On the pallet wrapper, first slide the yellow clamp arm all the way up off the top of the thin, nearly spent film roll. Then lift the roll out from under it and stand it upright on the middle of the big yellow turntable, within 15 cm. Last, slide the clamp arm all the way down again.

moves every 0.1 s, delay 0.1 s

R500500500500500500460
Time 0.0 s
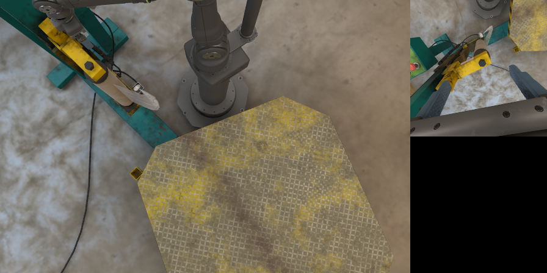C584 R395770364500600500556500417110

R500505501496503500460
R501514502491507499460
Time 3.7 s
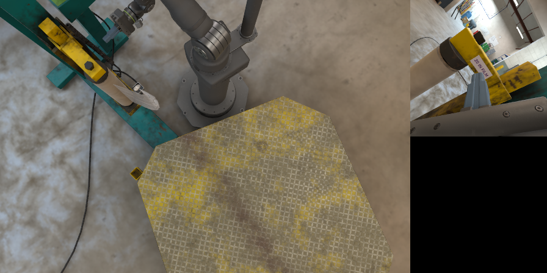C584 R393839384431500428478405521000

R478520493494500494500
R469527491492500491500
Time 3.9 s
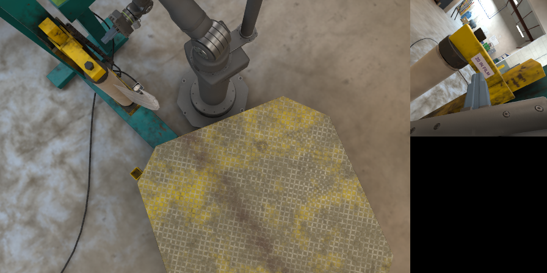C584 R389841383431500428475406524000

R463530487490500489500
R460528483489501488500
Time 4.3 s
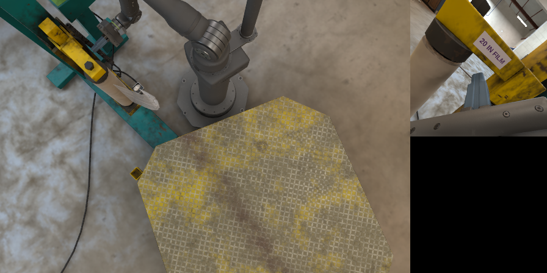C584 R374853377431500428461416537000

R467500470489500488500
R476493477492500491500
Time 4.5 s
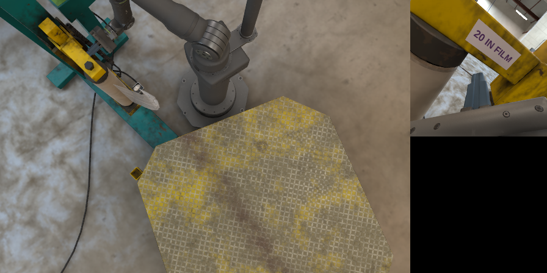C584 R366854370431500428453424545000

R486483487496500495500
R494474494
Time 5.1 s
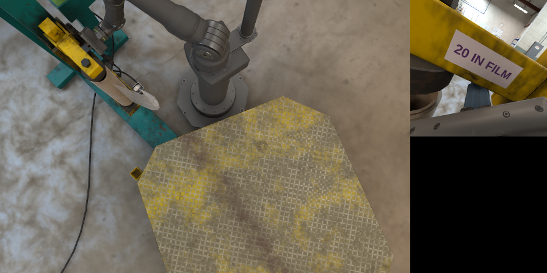C584 R361840366431500428448430549000

R499457499
R499466499501500501500
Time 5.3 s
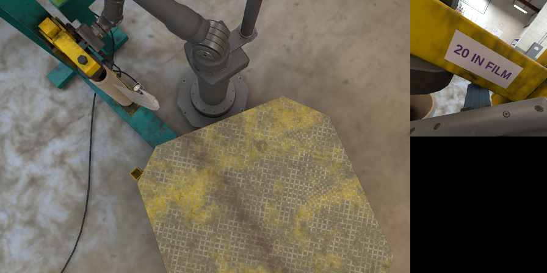C584 R361831366431500428449430549000

R499477499
hold
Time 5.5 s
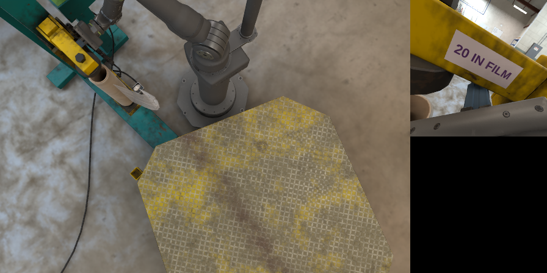C584 R361827366431500428449430549000

hold
R500493499500500500500
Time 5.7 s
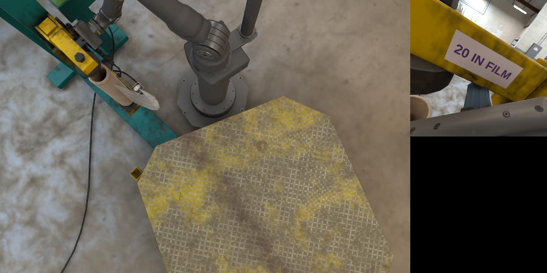C584 R361826366431500428449430549000

R502501502499500498500
R506511506496500496520
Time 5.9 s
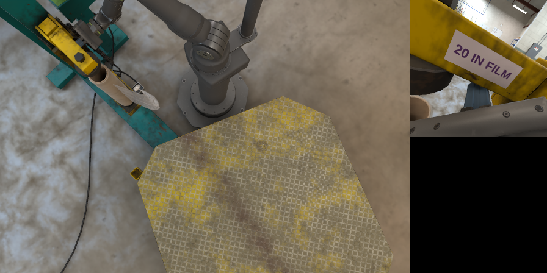C584 R361826366431500428448431550000

R516524516493500492500
R524531524490500489540
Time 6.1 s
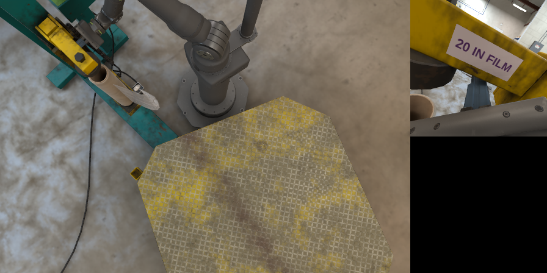C584 R363829367431500428446434552000

R529533528488500487540
R531534526487500486540
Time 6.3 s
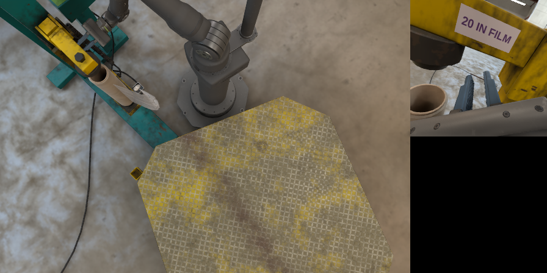C584 R368835373431500428440443557031

R532537517486500486540
R530539503486500486540
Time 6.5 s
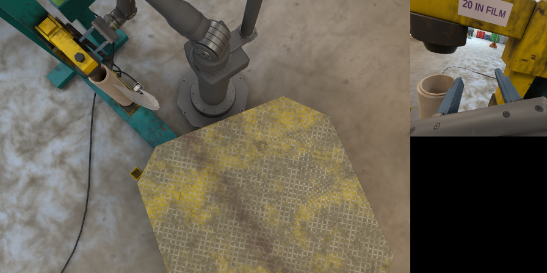C584 R375843378431500428435456562070

R529542490487500486530
R528543482487500487500
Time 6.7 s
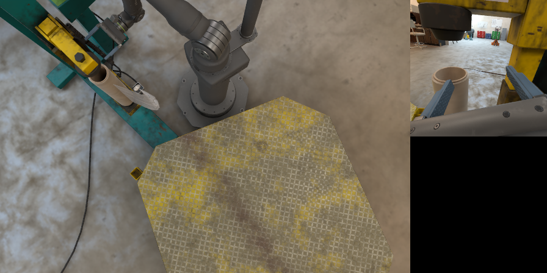C584 R381851378431500428432469566108

R527543479487500487500
R524539480489500488500
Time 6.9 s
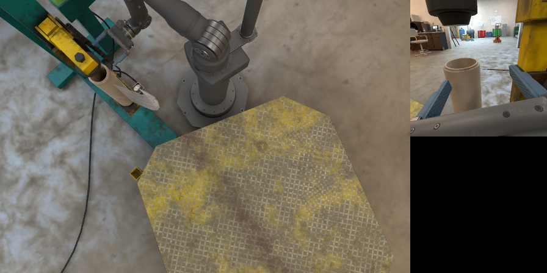C584 R387860374430499428429482569110

R519530484492499490500
R514522489494499493500
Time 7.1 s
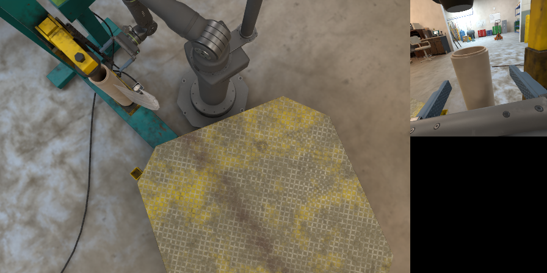C584 R392868370430500428428493570110

R507511495496500496500
R502504498
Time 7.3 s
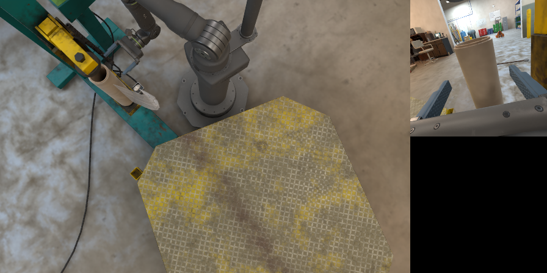C584 R394872368431500428428499569110

hold
hold
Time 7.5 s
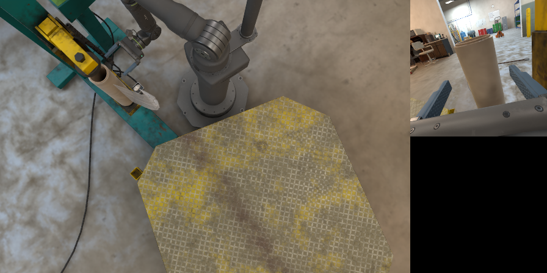C584 R394872368430500428428500570110

R493500493
R485500485
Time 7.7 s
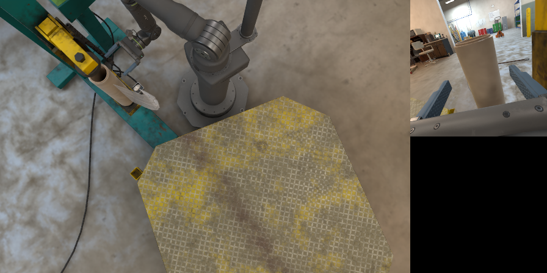C584 R394872368430500428428500570110

R477500476
R472500471
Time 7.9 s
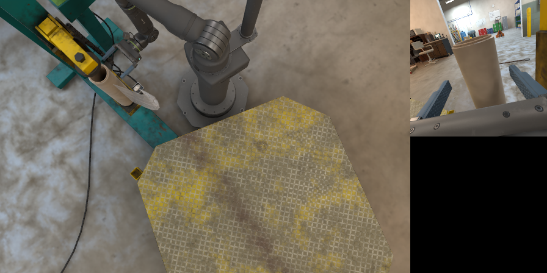C584 R390872364431500428428500569110

R470500468
R473500472
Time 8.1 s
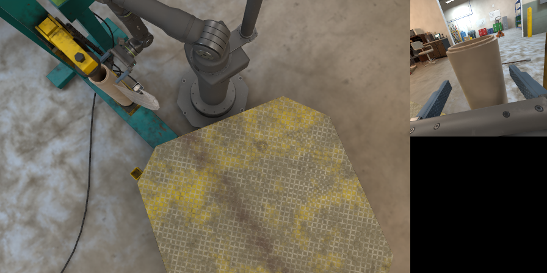C584 R384872357431500428428500569110

R480500479
R488500488
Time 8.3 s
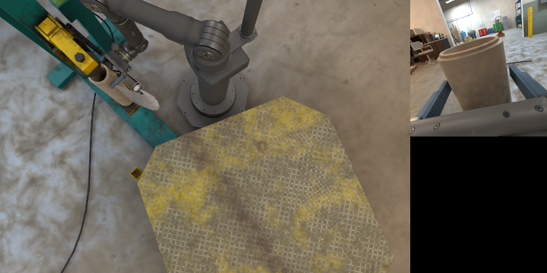C584 R379872351431500428428500569110

R494499494
hold
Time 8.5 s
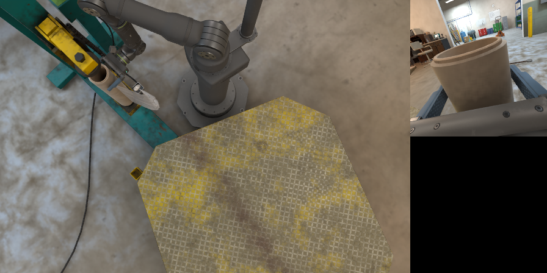C584 R377872349431500428428500569110

R500500500
R500500500500500500460
R500500500500500500460
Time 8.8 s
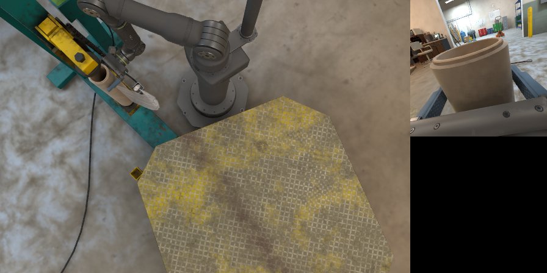C584 R377872349431500428428500569110

R500500500500500500460
R500500500500500500460
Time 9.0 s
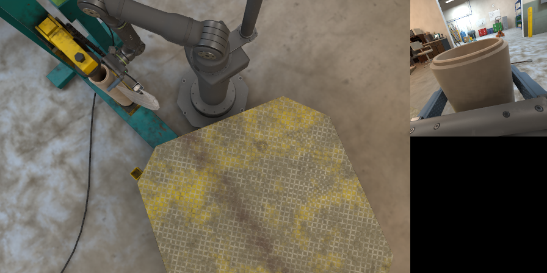C584 R377872349431500428428500569096

R500500500500500500490
R500500500500500500490
R500498500500500500490
R500490500
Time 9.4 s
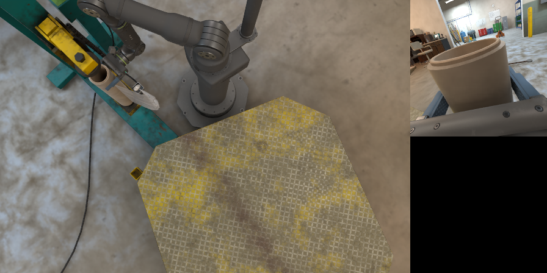C584 R376872349431500428428500569094

R500478500
R501468499
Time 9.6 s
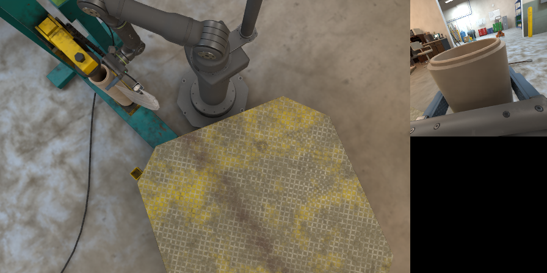C584 R377870349431500428428501569094

R504465495
R511475485500499501500
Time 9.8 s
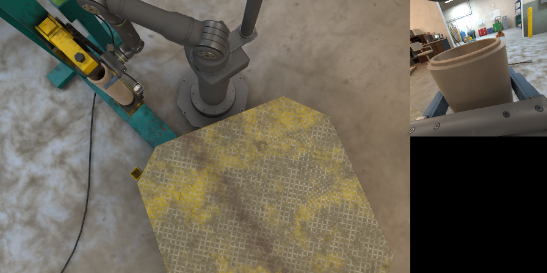C584 R377863349430500428428501570094

R519487475500498501500
R526496466500494500500
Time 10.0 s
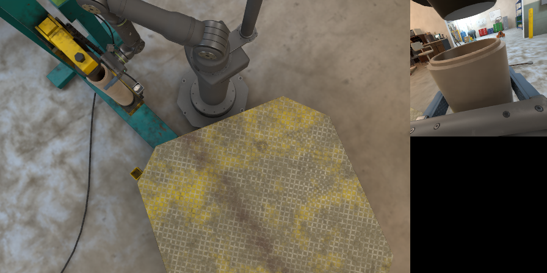C584 R380859345431500428428500569094

R529498463500491499500
R526499468500490500500
